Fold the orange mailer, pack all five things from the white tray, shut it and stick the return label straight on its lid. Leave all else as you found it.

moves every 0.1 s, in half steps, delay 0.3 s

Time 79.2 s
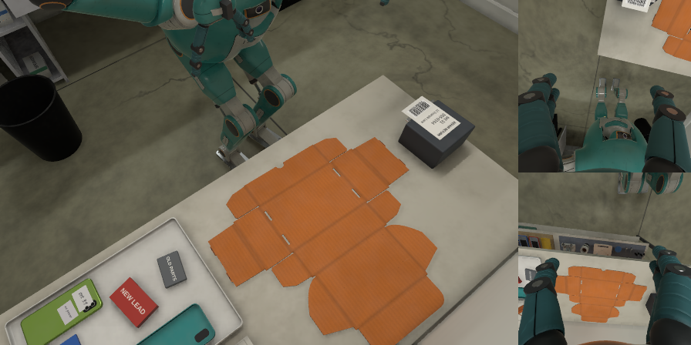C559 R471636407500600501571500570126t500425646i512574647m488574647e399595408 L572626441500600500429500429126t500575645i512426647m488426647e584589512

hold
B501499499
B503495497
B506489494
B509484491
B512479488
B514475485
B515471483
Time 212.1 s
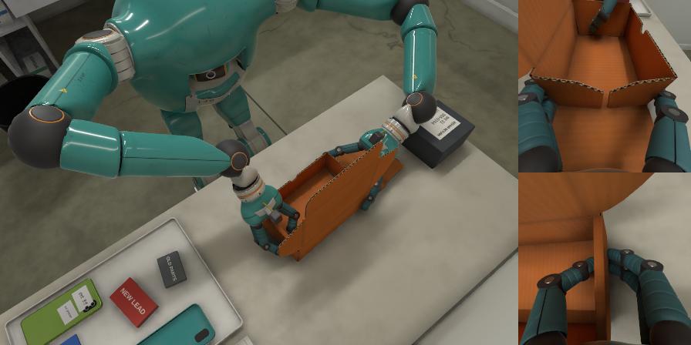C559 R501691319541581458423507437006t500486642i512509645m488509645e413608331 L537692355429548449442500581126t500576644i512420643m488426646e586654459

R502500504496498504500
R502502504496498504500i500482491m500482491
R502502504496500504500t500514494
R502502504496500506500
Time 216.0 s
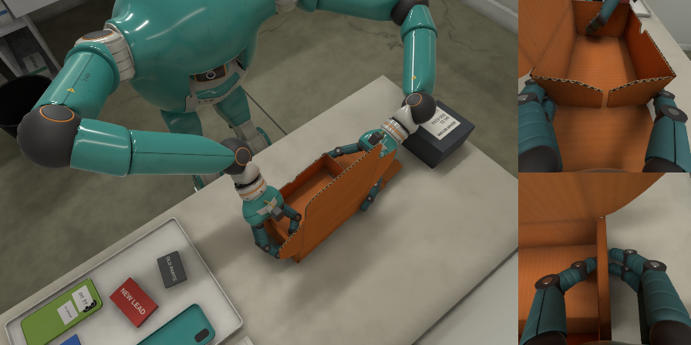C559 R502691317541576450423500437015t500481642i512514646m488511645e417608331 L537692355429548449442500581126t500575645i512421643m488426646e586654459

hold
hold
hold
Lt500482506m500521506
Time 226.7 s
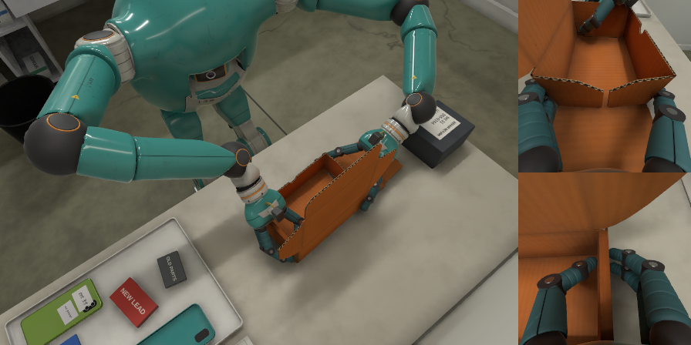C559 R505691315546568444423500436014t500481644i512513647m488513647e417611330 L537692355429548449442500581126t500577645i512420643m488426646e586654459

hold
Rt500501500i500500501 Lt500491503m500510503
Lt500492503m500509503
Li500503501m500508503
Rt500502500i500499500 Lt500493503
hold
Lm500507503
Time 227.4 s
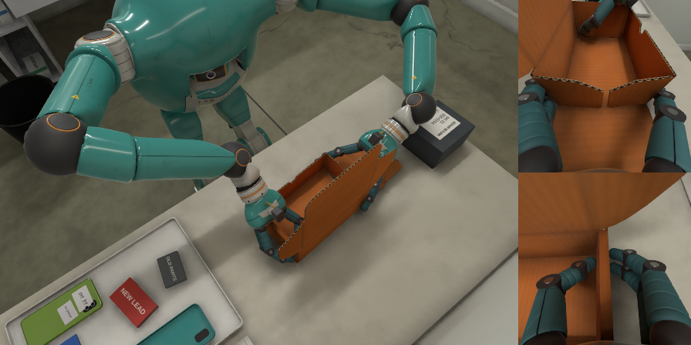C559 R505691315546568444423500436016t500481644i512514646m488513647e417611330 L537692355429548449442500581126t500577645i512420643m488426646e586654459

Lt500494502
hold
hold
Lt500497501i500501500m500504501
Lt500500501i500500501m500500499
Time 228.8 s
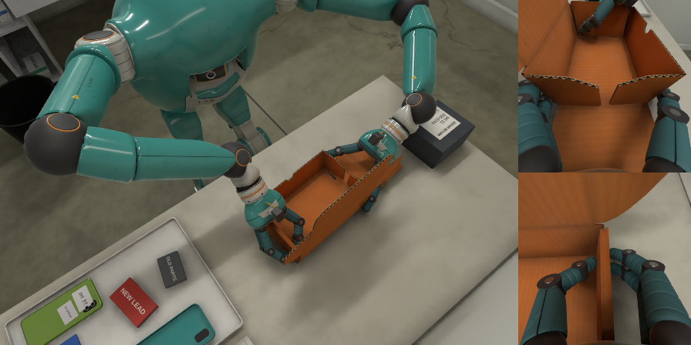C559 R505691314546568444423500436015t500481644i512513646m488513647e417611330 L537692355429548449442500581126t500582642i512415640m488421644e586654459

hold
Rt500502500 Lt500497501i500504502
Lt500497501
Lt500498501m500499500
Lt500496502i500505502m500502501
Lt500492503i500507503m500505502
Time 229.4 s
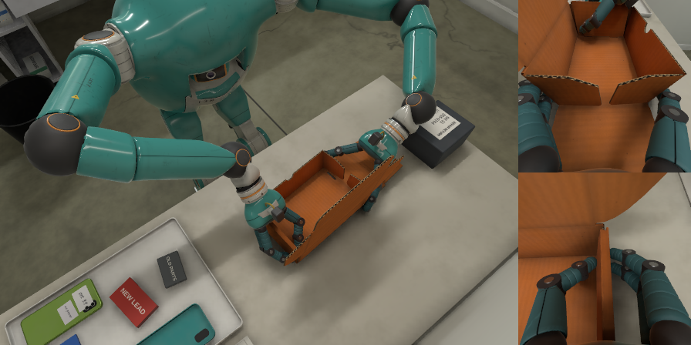C559 R505691314546568444423500436015t500481644i512513646m488513647e417611330 L537692355429548449442500581126t500581642i512415640m488422644e586654459

Lt500486506i500511505m500510504
Rt500501499i500500499 Lt500478507i500516506m500515505
Rm500500499 Lt500477507i500516506m500517505
Ri500499499 Lt500483505i500510504m500514504
Lt500485505i500508504m500513505
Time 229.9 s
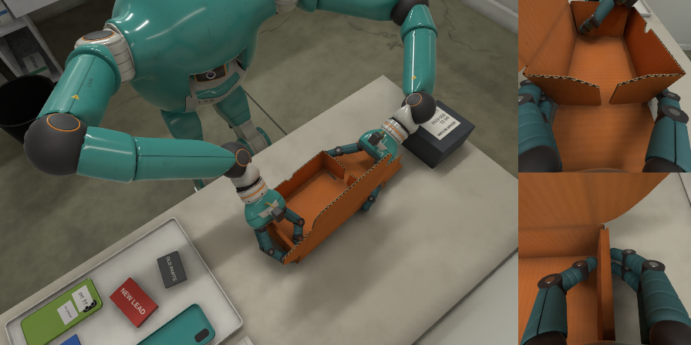C559 R505691314546568444423500436014t500482644i512513647m488513647e417611330 L537692355429548449442500581126t500579643i512418641m488423645e586654459

Lt500489504i500504503m500510504
Ri500498500 Lt500492503i500502502m500507503
Rt500501500m500498500 Lt500494502i500501501m500506502
Lt500495502i500501501m500505502
Lt500493503i500503502m500507503
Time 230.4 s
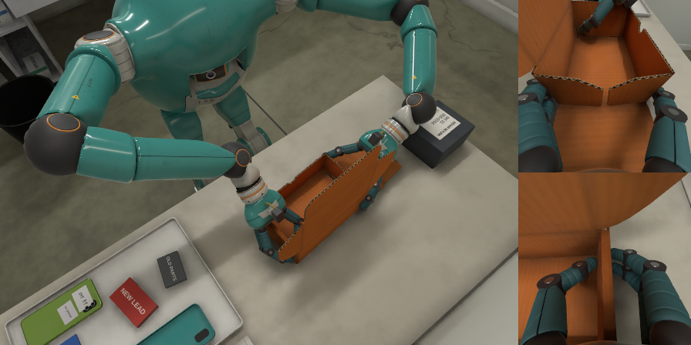C559 R505691314546568444423500437015t500482643i512514646m488514646e417611330 L537692355428548449442500582126t500575645i512424644m488426646e586654459

Rt500501500
Ri500497499m500498499
Lt500492503
Li500503501
R500500500m500497499
Ri500497499
Rt500505499i500493498m500493498
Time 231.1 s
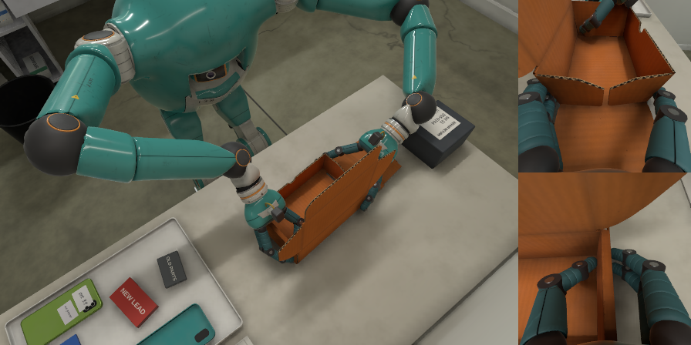C559 R505691314546568444423500437015t500482644i512514646m488513646e417611330 L537692355429548449442500581126t500576645i512422644m488426646e586654459

Rt500514495i500487495m500487495
R500500500t500521491i500481492m500482492
Ri500483492
Rt500516493i500482492m500482492
Li500502501m500508503
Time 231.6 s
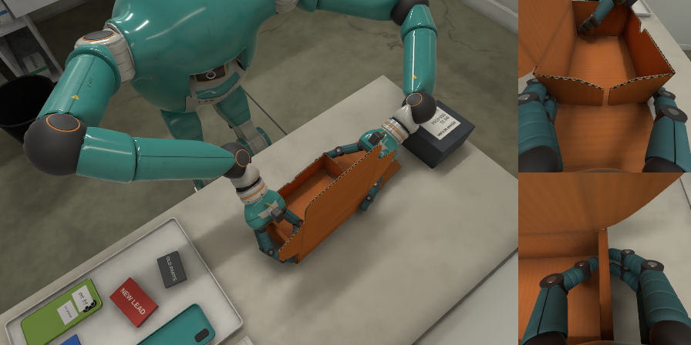C559 R504692314546568443423500437005t500487642i512510645m488510645e417611330 L537692355429548449442500581126t500577645i512422644m488426646e586654459

R500498502
Rt500516492
R500500502
hold
R500500500
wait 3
R500498500
hold
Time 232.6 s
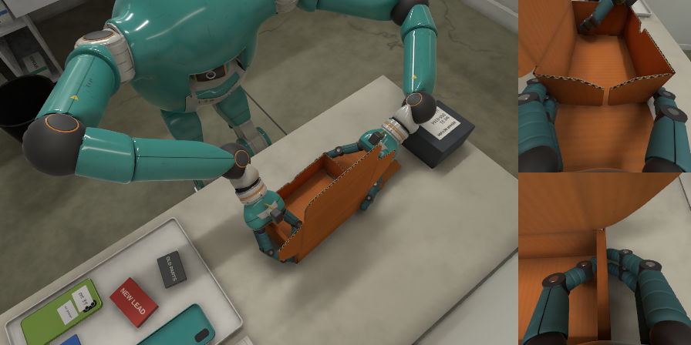C559 R504692314546568444423500437004t500488643i512508645m488508645e417611330 L537692355429548449442500581126t500576645i512422644m488426647e586654459

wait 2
R500502502498500498500
R500502502496500496500
R500504502496500496500
R500504502496500496500
R500510502496500496500
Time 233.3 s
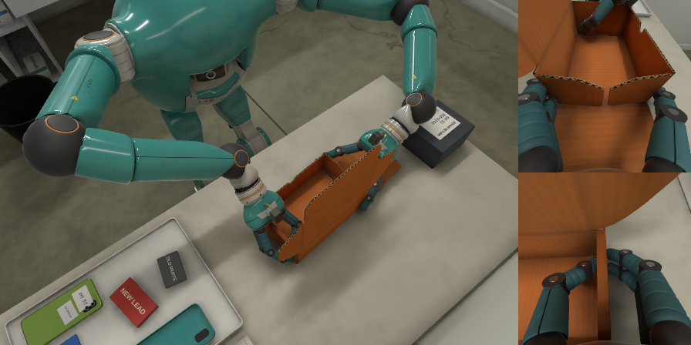C559 R504692314547567443423500437004t500488643i512508646m488508645e417612330 L537692355429548449442500581126t500576645i512422644m488426647e586654459

R498516502496500496500
R498520502494500494500
R498526502492500494500e508520494
R496532500490500494500
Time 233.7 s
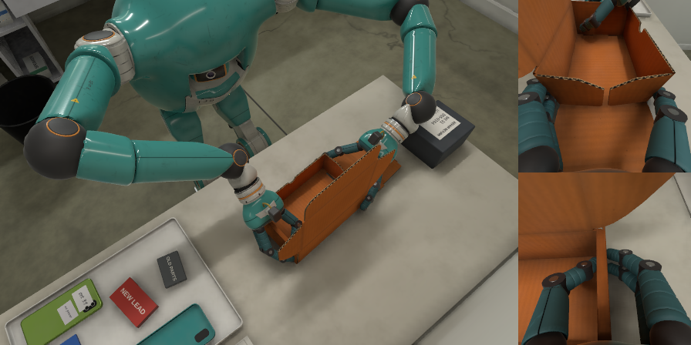C559 R504692314548565441423500437004t500488643i512508646m488508645e417613329 L537692355429548449442501581126t500576645i512422644m488426647e586654459

R496536500488500492500
R494538500
Lt500491504m500509503
hold
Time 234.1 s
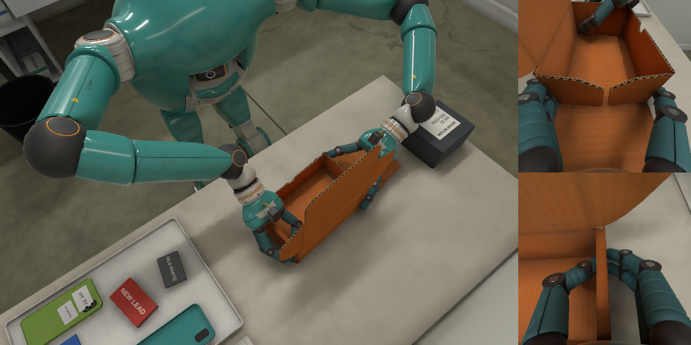C559 R504692314549564442423501436004t500488643i512508646m488508645e417613329 L537692355429548449442500581126t500576645i512422644m488426647e586654459

hold
Rt500512494i500487494m500487494
Rt500508497i500490496m500490496
Rt500506498i500492497m500493497
Rt500504499i500494498m500494498
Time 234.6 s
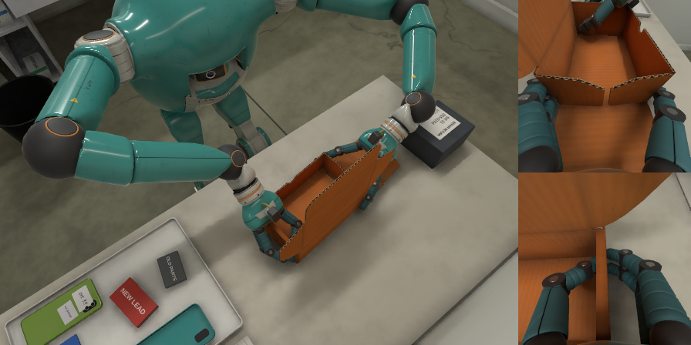C559 R504692314550564442424501435004t500488643i512509646m488509646e416613329 L537692356429548449442500581126t500577645i512422644m488427647e586654459

Rt500502499i500495498m500495498
Rm500496499
Rt500501500i500496498
Rm500496499
Rt500501500i500497499m500497499
Rt500501500i500499500m500499500
Rt500499500i500501500m500501500
Rt500498500i500502500m500502500
Rt500497500i500502500m500502500
hold
Rt500501500
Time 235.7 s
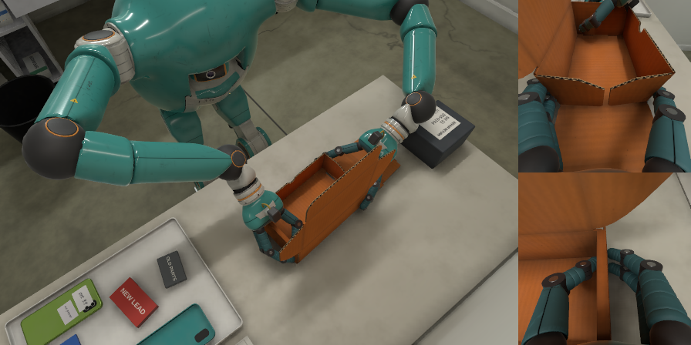C559 R505692314550564442424502435008t500486644i512511647m488511646e416613329 L537692355429548449442500581126t500577645i512422644m488427647e586654459

Rt500503500
hold
hold
hold
Rt500500499
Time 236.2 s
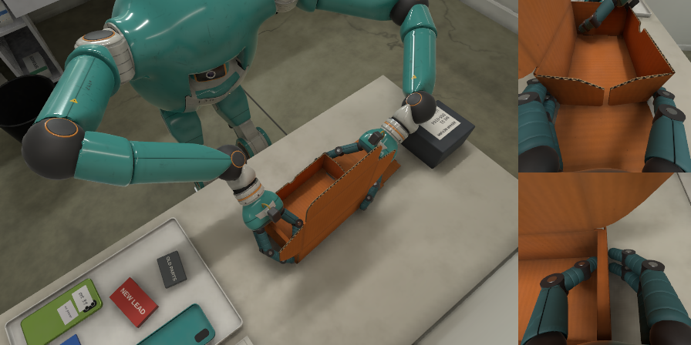C559 R505692314551564443424502435011t500485644i512513647m488513646e416613329 L537692355429548449442500581126t500577645i512422644m488427647e586654459

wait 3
R492530498488504496500
R492524498490504498500
R494518498
R494510498490504498500
R494506498t500501500
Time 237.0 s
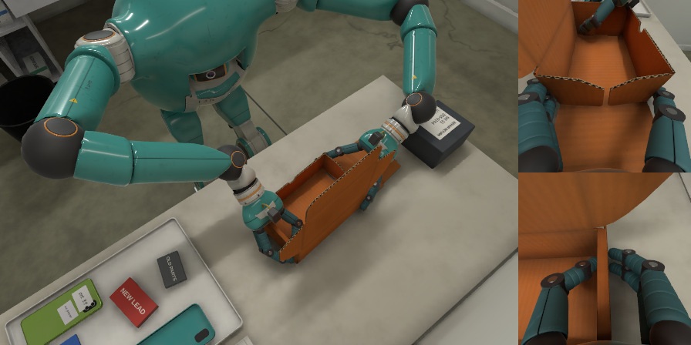C559 R504692314550566444424502435010t500486643i512513647m488513646e416613329 L537692355429548449442500581126t500577645i512422644m488427647e586654459

R496500496494502498500
R498500498
Rt500502500
hold
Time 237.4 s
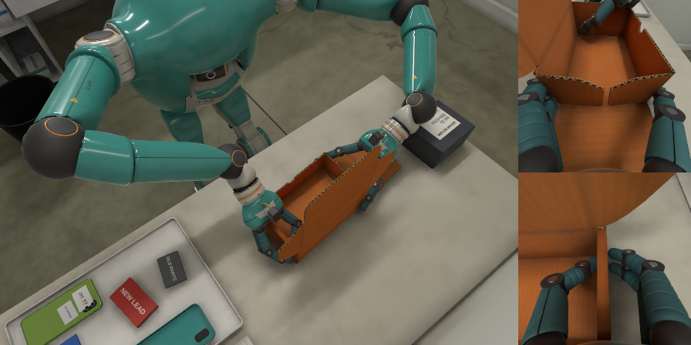C559 R504692314549566442423501436010t500486643i512513647m488513646e416613329 L537692355428548449442500582126t500577645i512422644m488426647e586654459

hold
R498502498498502500500t500496501i500509500m500508500
Rt500492501
R500500498t500490501m500508500
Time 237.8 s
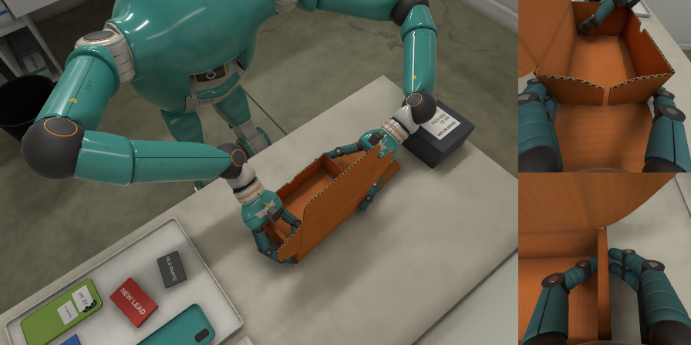C559 R504691314549565442423500436010t500486644i512513647m488513646e416613329 L537692355428548449442500582126t500577645i512422644m488426647e586654458

Rt500492501
Rt500494501
hold
hold
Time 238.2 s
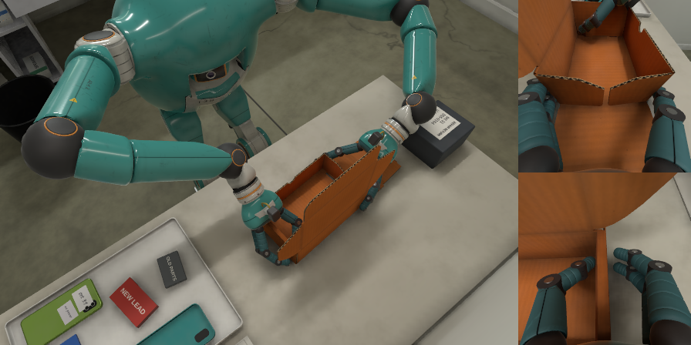C559 R504691314549565441423500436026t500478645i512521647m488520646e416613329 L537692355428548449442500582126t500577645i512422644m488426647e586654458

Rt500500501
Rt500501500
Rt500502500 Lt500492503i500501501m500506502
Rt500503500 Lt500497501i500501500m500502501
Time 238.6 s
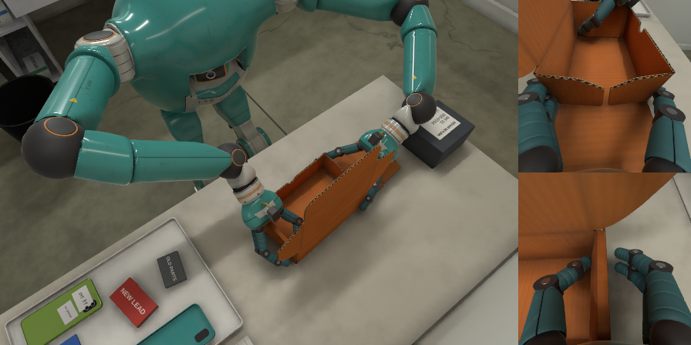C559 R504691314549565441423500436032t500473646i512522647m488522646e416613329 L537692355428548449442500582126t500577645i512422644m488426647e586654458

Rt500504500 Lt500501500i500499500m500499500
Rt500504499 Lt500502499i500499499m500499499
hold
Rt500503499
Lt500497502
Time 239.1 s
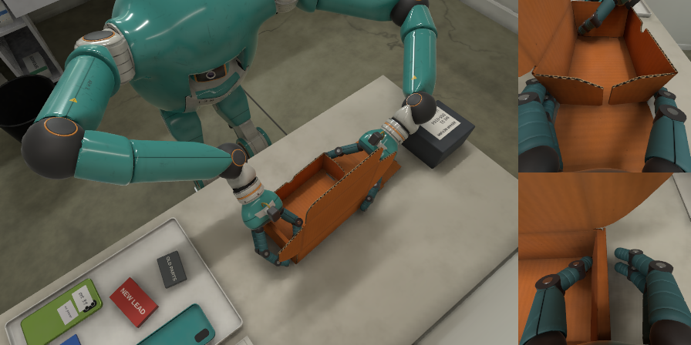C559 R504691314548565441423500436029t500475646i512522647m488522646e416613329 L537692355429548449442500582126t500581643i512419643m488424646e586654458

Rt500503499 Lt500496502m500501501
Lt500495502i500503501
Lt500494502i500503502
Lt500487505i500506503m500505502
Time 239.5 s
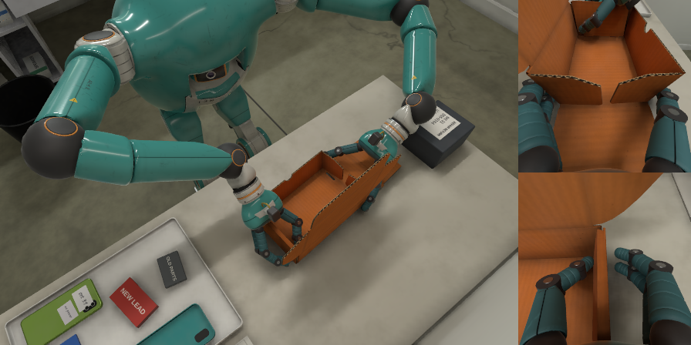C559 R504691314548565441423500436028t500477646i512522647m488522646e416613329 L537692355429548449442500581126t500582643i512418642m488424645e586654459

Lt500479507i500513505m500513504
Lt500470508i500522507m500522506
Lt500471507i500521506m500524506
Li500516506m500520506
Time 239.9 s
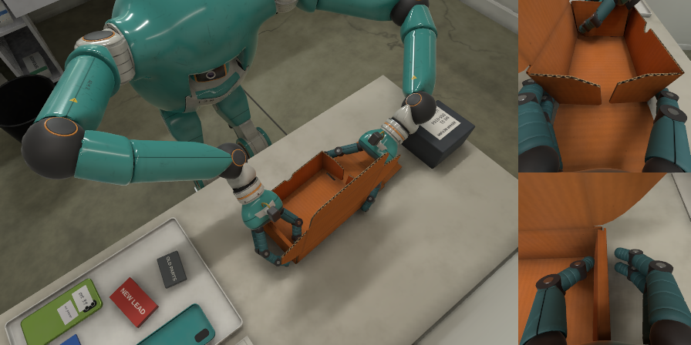C559 R504691314548565441423500436027t500478645i512522647m488522646e416613329 L537692355429548449442500581126t500579644i512419642m488423645e586654459

Rt500501500 Lt500482505i500509504m500514505
Lt500487504i500504503m500510504
Lt500491503i500503502m500507503
Lt500493502i500501501m500506502
R500500500t500501500i500495500m500496500 Lt500495502i500501501m500505502
Rt500499500 Lt500496501i500501500m500504501
Ri500495500m500496500 Li500501500m500503501
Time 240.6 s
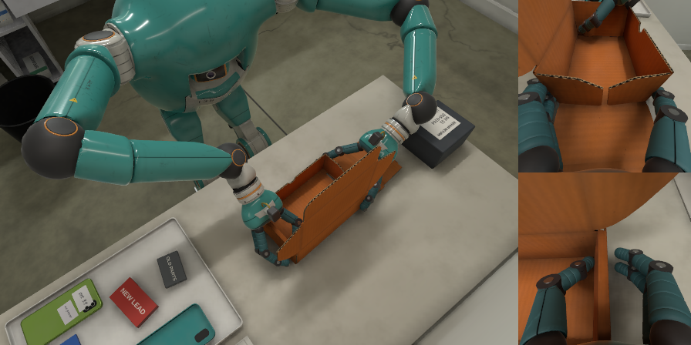C559 R504691314548565441423500436027t500478645i512522647m488522646e416613329 L537692355428548449442500582126t500575645i512422644m488425646e586654458

Ri500495500m500496500 Lt500497501i500501500
Ri500495500m500496500 Lt500496502
Ri500495500m500496500 Lt500494503i500503502m500507503
Ri500495500m500495500 Lt500492503i500504502m500508503
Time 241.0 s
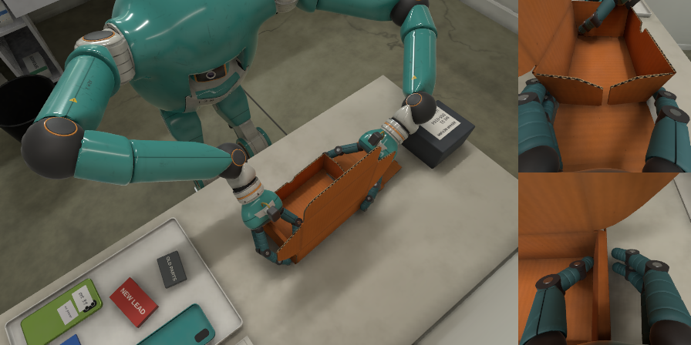C559 R504691314548565441423500436024t500476646i512517647m488518646e416613329 L537692355429548449442500582126t500576644i512421644m488425646e586654459

Ri500495500m500496500 Lt500490504i500506503m500509504
Ri500495500m500495500 Lt500487504i500508503m500512504
Ri500499500m500495500 Lt500486505i500508503m500513504
Rm500495500 Lm500512504
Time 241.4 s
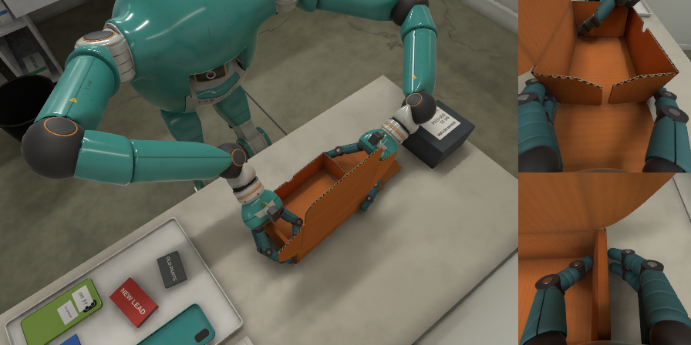C559 R504691314548565441423500436019t500476646i512511647m488512646e416613329 L537692355429548449442500581126t500577644i512421644m488425646e586654459

R500500500500500500500m500498500 Lt500490504i500503502m500508503
Rt500510497i500491496m500494497 Lt500492503i500500501m500505502
Rt500519493i500484493m500487494 Lt500493502i500499500m500505502
Rt500526489i500479490m500481490 Lt500495502m500504502
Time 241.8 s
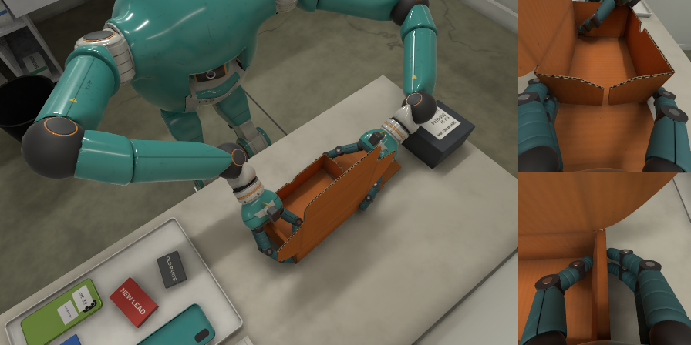C559 R504691314548565441423500436017t500476646i512510647m488509647e416613329 L537692355429548449442500581126t500576645i512424645m488427647e586654459

Rt500519492 Li500501500m500503501
Ri500480491m500482491 Lt500496502i500501500m500503501
R504498504t500517492 Li500499500m500502501
hold
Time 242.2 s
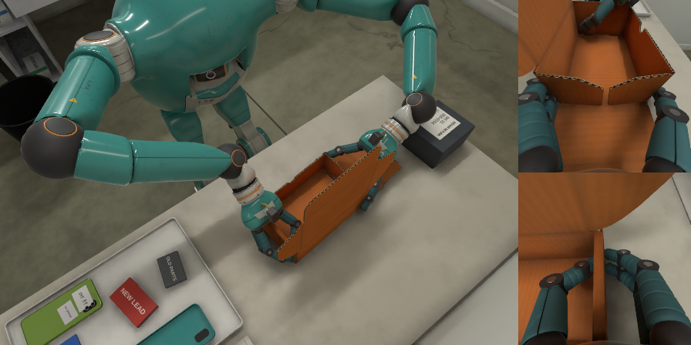C559 R503691313548565441423500437004t500485643i512506645m488506645e416613329 L537692355429548449442500581126t500576644i512421644m488425646e586654459

Ri500481490 Lt500494502i500502501m500504502
Lt500492503i500506502m500507502
R504496504
Lt500492503m500507503
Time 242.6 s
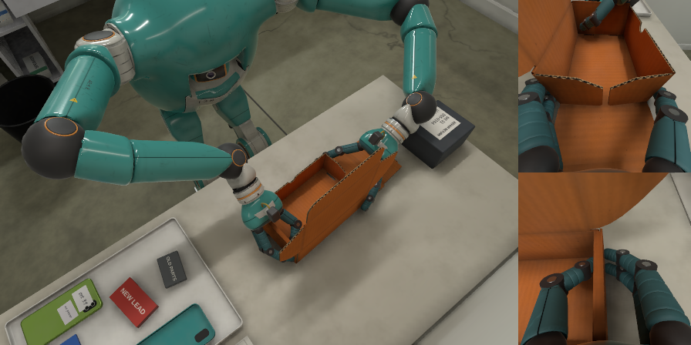C559 R503691313548565441423500437004t500485643i512505646m488505645e416613329 L537692355429548449442500581126t500577644i512420644m488425646e586654459

Lt500489504i500504502m500508503
Lt500488504i500505502m500509503
R504496504 Lt500487504m500511503
Lt500489504m500508503
Lt500491503i500502501m500506502
Lt500493503i500500501m500504502
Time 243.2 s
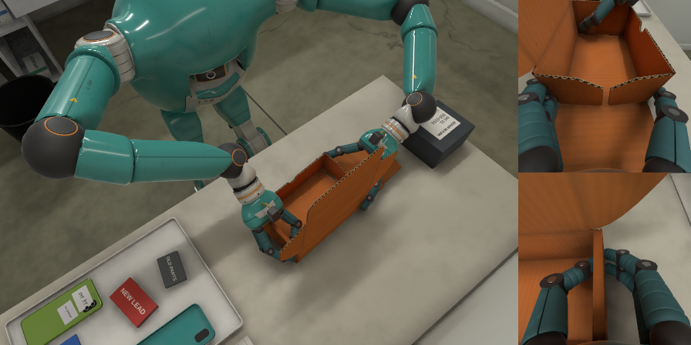C559 R504691313548565441422500437004t500485643i512505646m488505645e416613329 L537692355429548449442500581126t500576644i512422644m488426647e586654459

Lt500494502i500499500
Lt500495502m500503501
R504502504t500512496i500486493m500487494 Lt500496502i500501500m500502501
R504508504498500498500t500508497i500489494m500490495
R504512504498500496500t500505499i500491496m500492497 Lt500496502
R502516504498498496500t500503499i500492497m500493497e508510498 Lt500494502i500502501m500505502
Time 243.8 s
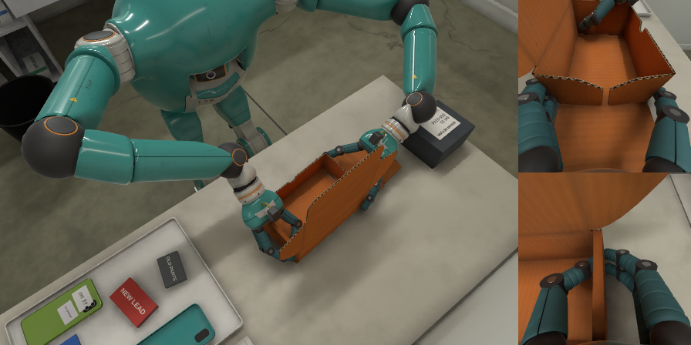C559 R504691314548565441422500437004t500485643i512505646m488505645e416612329 L537692355429548449442500581126t500577644i512421644m488425646e586654459

R502522502496498496500t500502499i500493497m500494497 Lt500491503i500505502m500508502
R504528502494500496500t500501500i500494498m500495498 Lt500487505i500508504m500511504
R502532502t500503499i500495498m500497499 Lt500485505i500510504m500512504
Rt500502499 Li500508504
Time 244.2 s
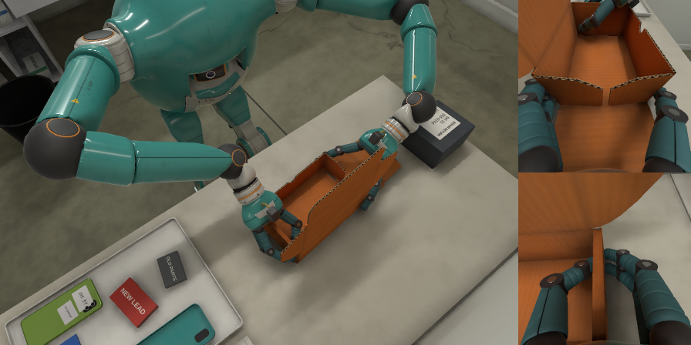C559 R504692314549563440423500437005t500484644i512506646m488506646e416613329 L537692355429548449442500581126t500577644i512421643m488425646e586654459

Lt500487504i500506502
Rt500501500i500495498 Lt500488504i500504502m500510503
Rm500497499 Lt500491503i500503501m500506502
R502524502 Lt500493502i500500501m500504501
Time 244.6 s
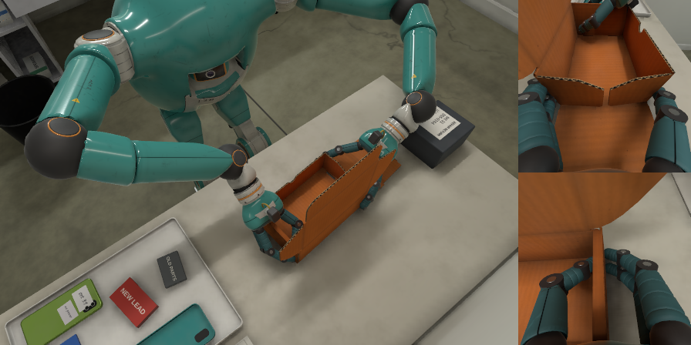C559 R504692314549564441423501437006t500484644i512506646m488507646e417613329 L537692356429548449442500581126t500576645i512423644m488427647e586654459

R502516502494500498500i500495498 Lt500494502i500499500m500503501
R502508504496500500500 Lt500495502m500503501
R502500504498500500500 Lt500496502m500502501
R502496504 Lm500501501
R502496504498498498500
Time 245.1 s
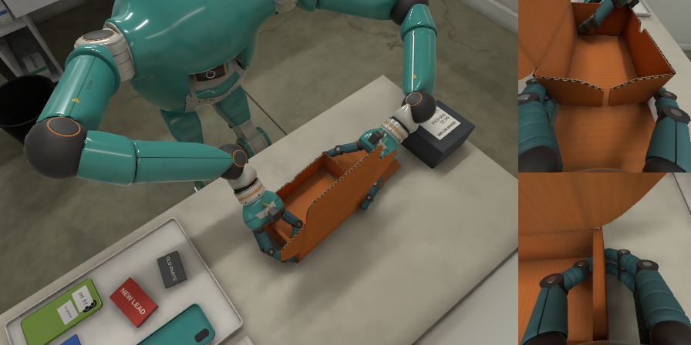C559 R504692314548565441423501437007t500483644i512507647m488507646e417613329 L537692355429548449442500581126t500577644i512420644m488426646e586654459

Ri500495498
Lm500503501
Lt500493503i500503501m500504501
Rt500501500i500497499m500498499 Lt500490504i500506503m500507503
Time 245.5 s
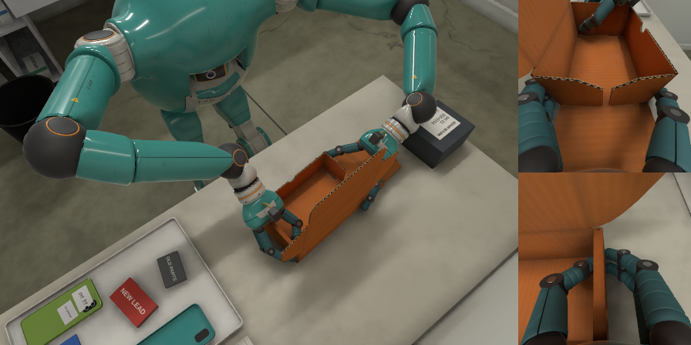C559 R504691314548565442423500436007t500483644i512507647m488507646e416613329 L537692355429548449442500581126t500578644i512420643m488425646e586654459

Rt500501500i500499500m500500501 Lt500486505i500509503m500509503
R502498502500500500500t500498500i500501500m500502500 Lt500485505m500510503
R502496502t500497500i500502500m500503500 Li500507503m500510503
Rt500495500i500503499m500503499 Lm500510503
Rt500491500i500512499m500512499 Lt500490503i500502501m500506502
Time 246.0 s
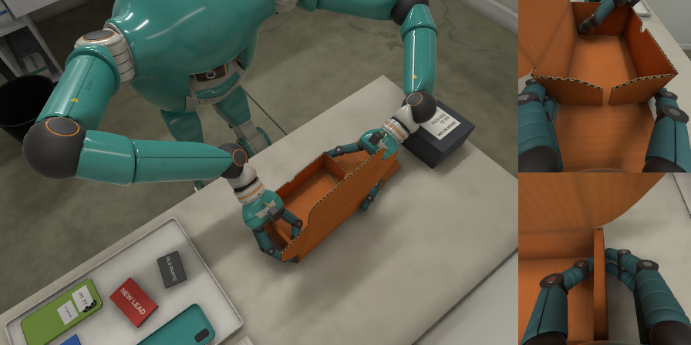C559 R504691314548565441423500437008t500483645i512508647m488508647e416613329 L537692355429548449442501581126t500577644i512421644m488426647e586654459

Rt500493500i500515498m500515499 Lt500492503i500502501m500505502
R500500500t500497501i500513499m500511500 Lt500494503i500501501m500504502
Rt500501501i500506500m500505500 Lt500495502i500500501m500503501
Rt500494501i500509501m500508501 Lt500493503i500503502m500508503
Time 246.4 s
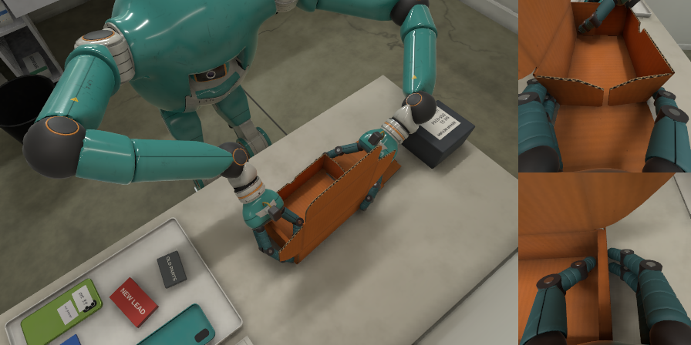C559 R504691314548565442423500436018t500478645i512513647m488513647e417612329 L537692355429548449442500582126t500576645i512422644m488426646e586654459

Rt500488500i500512500m500513500 Lt500489504i500508503m500511504
Ri500511500 Lt500487504i500511504m500513504
Li500509503
Rm500503500 Li500506502
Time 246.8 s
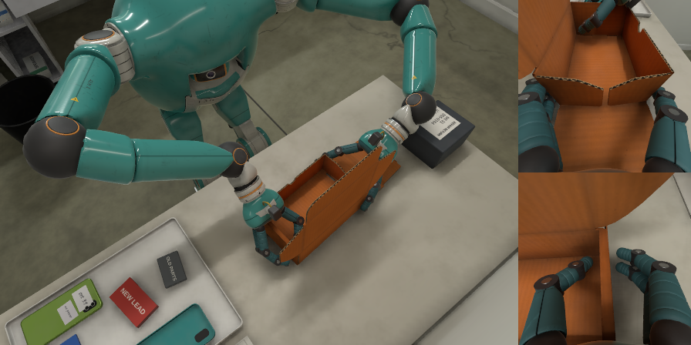C559 R504691314548565441423500437034t500474646i512525646m488524646e417612330 L537692355429548449442500581126t500576645i512420644m488425646e586654459

Li500505502
R496496504504500504500
R488490512512500512500
R483486520518500516500
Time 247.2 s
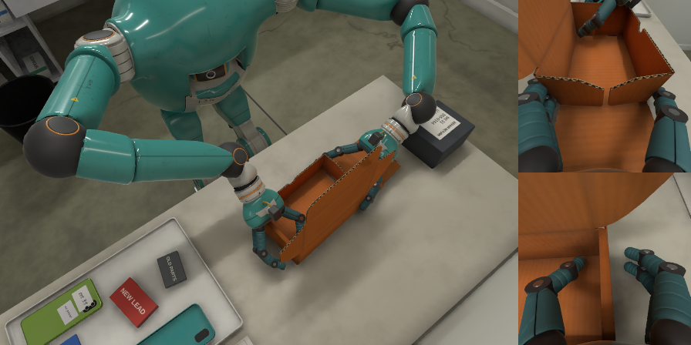C559 R504691314548565441423500437056t500463645i512536646m488536646e417612330 L537692355429548449442500581126t500576645i512424645m488427646e586654459

R483484522520500517500e492458516
R483484522520500517500e492466514
R483484522520500517500e486484506
R486488516518500514500e486496500
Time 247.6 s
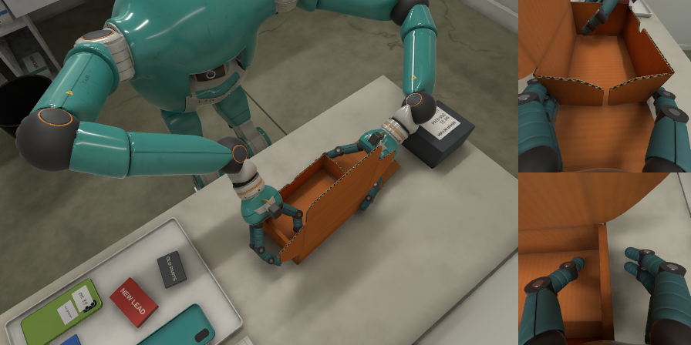C559 R502689317544573447423500437056t500463645i512536646m488536647e415608331 L537692355429548449442500581126t500576645i512423644m488427646e586654459

R494494508e494498500
R498500502
hold
hold
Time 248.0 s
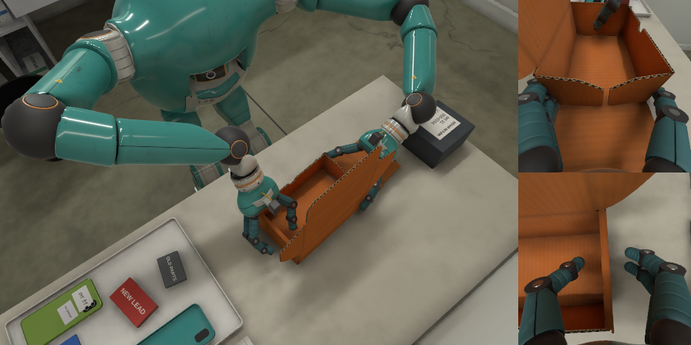C559 R498686322534585459423500437057t500463645i512536646m488536647e413604333 L537692355429548449442500581126t500576645i512423644m488427646e586654459

R496476498508498508500
R494452498516498516500 Li500505502m500513504
R490440498520496517500
R484446494520496515500
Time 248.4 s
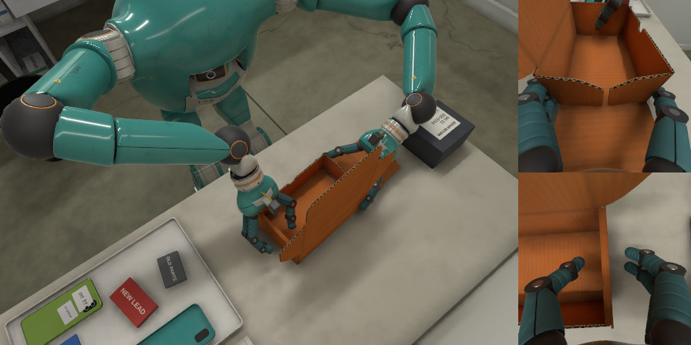C559 R497686322533586460423500436057t500463645i512536646m488536647e413604333 L537692355429548449442500581126t500576645i512423644m488427646e586654459

R471458479512498510500
R461472469504500506500
R471486477
hold
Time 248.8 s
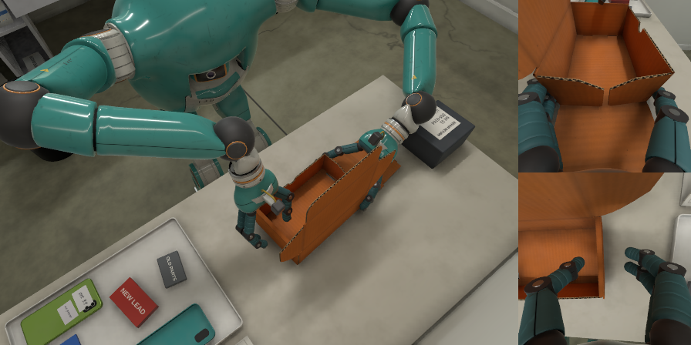C559 R493674320523594474424500434057t500463645i512536646m488536647e408599335 L537692355429548449442500581126t500576645i512423644m488427646e586654459

R500502500500500500500
hold
R500502500
R498516504500502500500
